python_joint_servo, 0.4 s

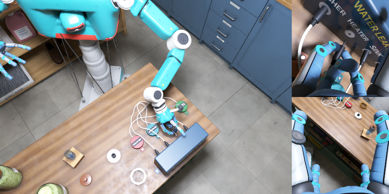R joints 38 54 -11 130 94 -71 111, 387 -142 328, 24 81 -54, 78 -49 -39, 126, tips 0 -73 123, 72 0 123, 0 72 123, -72 0 123. L joints 29 60 -38 91 17 -70 -97, 549 531 58, 54 50 -68, 48 48 74, 66, tips 0 97 106, 10 0 125, 0 17 79, -10 0 125. Torso joints 469. Base. Camera 885 437 1086, -44 -4 -90, -8 100 -1
right.servo_j([0.663, 0.941, -0.184, 2.278, 1.639, -1.240, 1.937])
right.gripper.move(0.126)
right.move_thumb(0.000, -0.073, 0.123)
right.move_index(0.072, 0.000, 0.123)
right.move_middle(0.000, 0.072, 0.123)
right.move_ring(-0.072, 0.000, 0.123)
left.servo_j([0.501, 1.044, -0.663, 1.588, 0.303, -1.219, -1.691])
left.gripper.move(0.066)
left.move_thumb(0.000, 0.097, 0.106)
left.move_index(0.010, 0.000, 0.125)
left.move_middle(0.000, 0.017, 0.079)
left.move_ring(-0.010, 0.000, 0.125)
torso.move(0.469)
base.move(0.000, 0.000, 0.000)

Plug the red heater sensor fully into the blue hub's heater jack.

left.servo_j([0.536, 1.024, -0.669, 1.500, 0.316, -1.180, -1.722])
left.move_thumb(0.000, 0.098, 0.106)
left.move_index(-0.004, 0.000, 0.118)
left.move_ring(0.004, 0.000, 0.117)
